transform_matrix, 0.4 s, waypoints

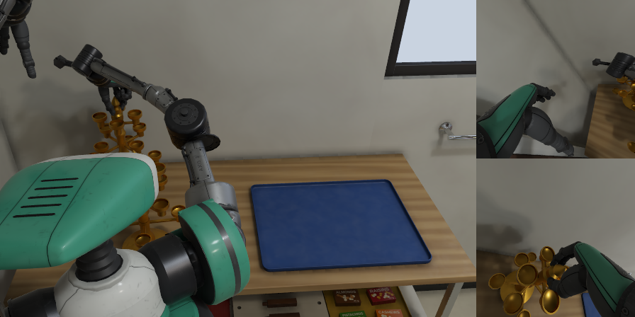R 696 -248 300, 0 0 -100, 62 -78 0, 21, tips 15 32 124, 24 68 125, 7 68 125, -10 42 56, -22 41 51. L 479 -3 586, 11 3 -99, -95 -28 -12, 96, tips 15 12 123, 21 -106 124, 4 -106 125, -13 -107 122, -28 -104 102. Base. Camera -484 90 967, 68 -44 -58, -54 -84 1
right matrix: 0.783 0.623 0.002 0.696 0.623 -0.783 0.001 -0.248 0.002 0.000 -1.000 0.300; gripper: 0.021; thumb: 0.015 0.032 0.124; index: 0.024 0.068 0.125; middle: 0.007 0.068 0.125; ring: -0.010 0.042 0.056; little: -0.022 0.041 0.051
left matrix: 0.285 -0.952 0.111 0.479 -0.959 -0.283 0.034 -0.003 -0.001 -0.116 -0.993 0.586; gripper: 0.096; thumb: 0.015 0.012 0.123; index: 0.021 -0.106 0.124; middle: 0.004 -0.106 0.125; ring: -0.013 -0.107 0.122; little: -0.028 -0.104 0.102
base: 0.000 0.000 0.000

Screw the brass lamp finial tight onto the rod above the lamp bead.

right matrix: 0.357 0.934 -0.001 0.695 0.934 -0.357 0.000 -0.251 0.000 -0.001 -1.000 0.302; gripper: 0.026; thumb: 0.015 0.029 0.124; index: 0.024 0.071 0.125; middle: 0.006 0.072 0.125; ring: -0.010 0.041 0.057; little: -0.022 0.040 0.052
left matrix: 0.284 -0.952 0.116 0.478 -0.959 -0.282 0.034 -0.004 0.000 -0.121 -0.993 0.587
